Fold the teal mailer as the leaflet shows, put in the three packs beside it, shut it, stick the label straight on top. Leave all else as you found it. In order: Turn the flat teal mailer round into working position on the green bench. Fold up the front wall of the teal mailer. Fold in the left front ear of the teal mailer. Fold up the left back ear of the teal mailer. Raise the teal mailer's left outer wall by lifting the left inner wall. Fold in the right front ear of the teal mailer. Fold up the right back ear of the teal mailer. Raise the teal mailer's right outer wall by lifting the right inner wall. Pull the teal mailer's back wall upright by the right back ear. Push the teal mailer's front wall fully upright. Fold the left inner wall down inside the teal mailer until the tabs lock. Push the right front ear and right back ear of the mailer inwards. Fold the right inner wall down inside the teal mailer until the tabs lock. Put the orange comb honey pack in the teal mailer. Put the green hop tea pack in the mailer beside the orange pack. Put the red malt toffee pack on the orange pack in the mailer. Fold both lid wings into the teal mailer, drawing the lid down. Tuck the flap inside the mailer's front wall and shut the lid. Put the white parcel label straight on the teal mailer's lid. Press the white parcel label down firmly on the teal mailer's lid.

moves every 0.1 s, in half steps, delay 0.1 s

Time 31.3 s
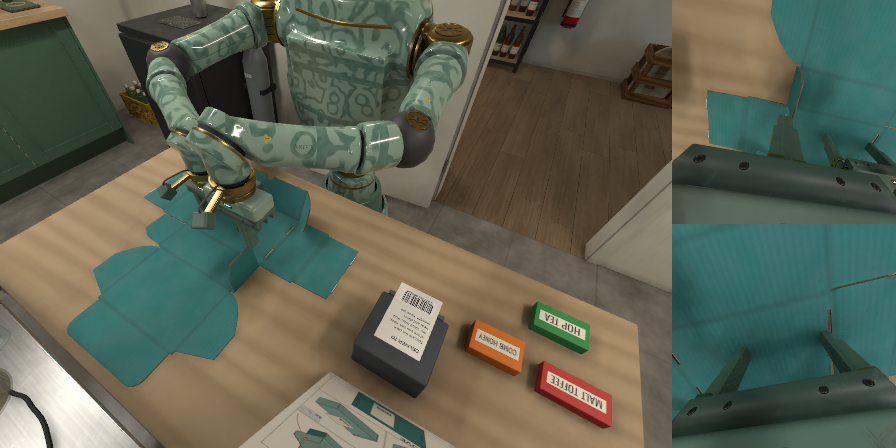C548 R436638377501600499414502551099e403576442 L466617342502600497414503551000e530573363

L605516487
L607522484
L607524484
L605526485
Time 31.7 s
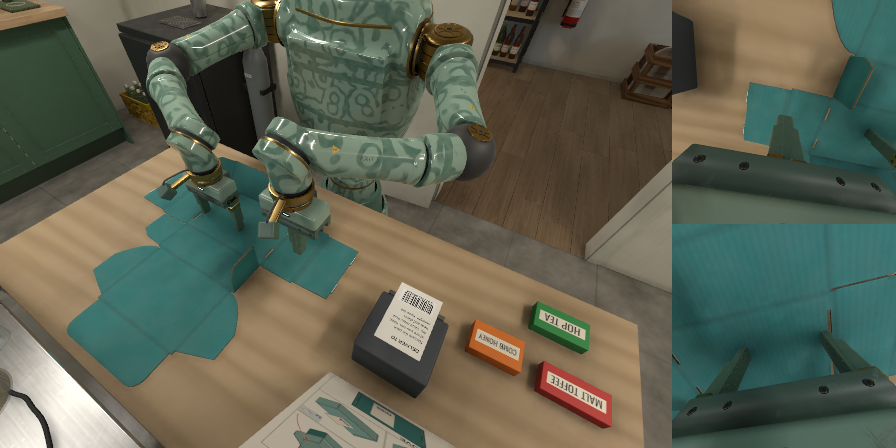C548 R436638377501600499414502551099e403576442 L489620340502600497414503551000e554575358

L601530486
L583542488
L559556492
L536564494
